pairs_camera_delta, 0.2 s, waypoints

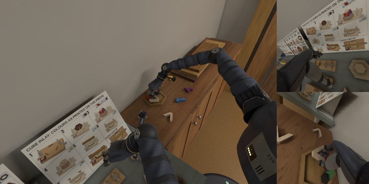R 127 30 1118, 8 74 66, -86 39 -33, 11, tips 15 34 124, 23 60 125, 6 60 125, -10 42 56, -22 42 51. L -63 264 609, 8 74 66, 99 1 -13, 96, tips 15 12 123, 21 -106 124, 4 -106 125, -13 -107 122, -28 -104 102. Camera 1651, -8 -74 -66

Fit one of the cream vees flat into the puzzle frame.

R: position x=+0 y=+1 z=+3 grip=-11 thumb thumb_x=+2 thumb_y=+18 thumb_z=-6 index index_x=-1 index_y=-9 index_z=-3 middle middle_x=+0 middle_y=-9 middle_z=-4 ring ring_x=+0 ring_y=+0 ring_z=+0 little little_x=+1 little_y=-1 little_z=+1 | L: position x=+0 y=+0 z=+0
